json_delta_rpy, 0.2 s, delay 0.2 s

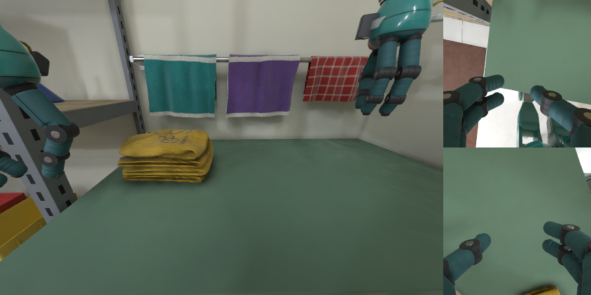R 474 -282 1049, 0 0 -100, -88 47 0, 59, tips 0 -39 146, 12 38 147, -12 37 147. L 362 218 988, 0 1 -100, 14 -99 -1, 29, tips 0 24 145, 12 -23 146, -12 -23 146. Base. Head -2 22. Camera 200 -5 1075, 93 -3 -37, -3 -100 0

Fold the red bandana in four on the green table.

{"right": {"position": {"x": 4.6, "y": 5.0, "z": -0.1}, "rotation": {"roll": 1.9, "pitch": -2.5, "yaw": -4.8}, "grip": 0.43, "thumb": {"thumb_x": 0.0, "thumb_y": 4.2, "thumb_z": -0.5}, "index": {"index_x": 0.0, "index_y": -3.4, "index_z": -0.5}, "middle": {"middle_x": 0.0, "middle_y": -3.9, "middle_z": -0.5}}, "left": {"grip": 0.24}, "base": {"forward": 0.0, "left": 0.2, "turn_left": -0.1}}
